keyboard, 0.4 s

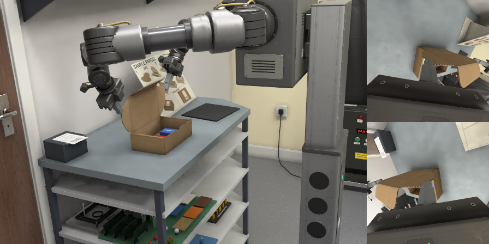R -98 445 1803, -33 82 -47, 37 57 74, 0. L -258 445 1488, 17 82 55, 37 -57 74, 0. Base. Camera 628, -2 32 95, 100 5 0

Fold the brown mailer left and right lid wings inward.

R> d23 f3 s22 L> d32 f3 s5
